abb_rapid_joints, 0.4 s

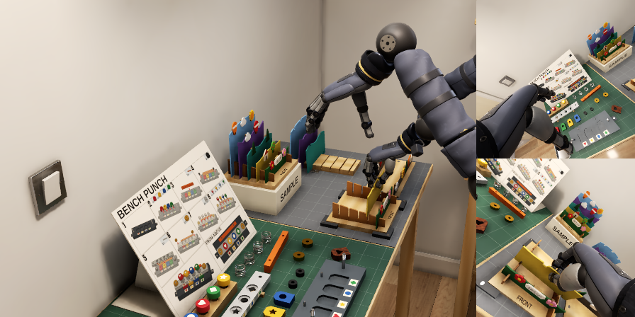R joints 48 11 -90 110 4 -95 84, 418 70 109, 13 -1 -99, 98 14 12, 0, tips 15 40 124, 21 54 125, 4 53 125, -13 51 122, -28 52 109. L joints 3 73 39 118 79 -100 17, 404 459 432, 0 0 -100, -100 0 0, 96, tips 15 12 123, 21 -106 124, 4 -106 125, -13 -107 122, -28 -104 102. Torso joints 812. Base. Camera 50 1599 929, 42 -80 -43, -89 -45 -4
T_ROB_R: MoveAbsJ [48.0,10.7,-90.2,109.5,3.9,-94.6,84.2], vmax, fine, tool0;
T_ROB_R: g_MoveTo 0.0;
T_ROB_R: Set_thumb [15.4,40.2,124.1];
T_ROB_R: Set_index [21.3,54.4,125.0];
T_ROB_R: Set_middle [3.7,53.3,124.8];
T_ROB_R: Set_ring [-12.7,51.2,121.7];
T_ROB_R: Set_little [-27.6,51.8,109.4];
T_ROB_L: MoveAbsJ [3.2,72.8,38.8,118.1,79.1,-99.8,16.9], vmax, fine, tool0;
T_ROB_L: g_MoveTo 96.0;
T_ROB_L: Set_thumb [15.0,12.0,123.1];
T_ROB_L: Set_index [21.1,-105.7,124.2];
T_ROB_L: Set_middle [4.0,-106.2,125.3];
T_ROB_L: Set_ring [-12.6,-106.9,121.5];
T_ROB_L: Set_little [-28.1,-104.4,102.2];
Set_torso [811.9];
Set_base [0.0,0.0,0.0];

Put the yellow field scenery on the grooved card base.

T_ROB_R: MoveAbsJ [46.8,10.7,-91.1,107.6,2.5,-92.7,84.7], vmax, fine, tool0;
T_ROB_R: Set_thumb [14.7,50.8,120.1];
T_ROB_R: Set_index [20.4,48.6,123.4];
T_ROB_R: Set_middle [3.9,51.8,124.0];
T_ROB_R: Set_ring [-12.5,49.9,121.2];
T_ROB_R: Set_little [-27.5,52.0,109.1];
